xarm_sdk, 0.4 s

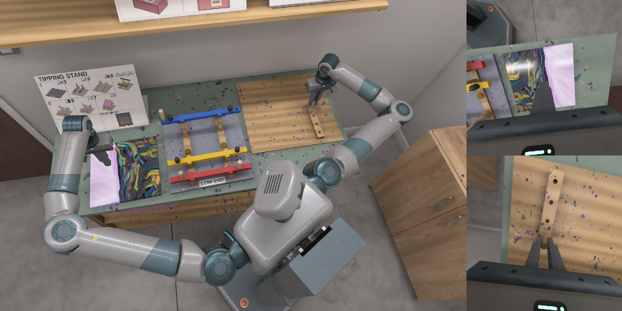R 393 -611 71, 0 0 -100, 46 89 0, 16. L 659 334 184, 0 0 -100, 46 89 0, 0. Base. Camera -43 283 1228, 35 -30 -89, -63 -77 1
right.set_servo_cartesian([393.0, -610.5, 71.4, -179.9, 0.1, 152.6])
right.set_gripper_position(109)
left.set_servo_cartesian([659.3, 333.9, 184.1, -180.0, -0.1, 152.8])
left.set_gripper_position(0)
base.move(0.0, 0.0, 0.0)

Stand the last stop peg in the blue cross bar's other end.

right.set_servo_cartesian([401.8, -591.9, 116.9, -179.9, 0.1, 152.6])
right.set_gripper_position(3)
left.set_servo_cartesian([659.2, 333.0, 184.5, -179.9, 0.0, 152.8])
left.set_gripper_position(3)
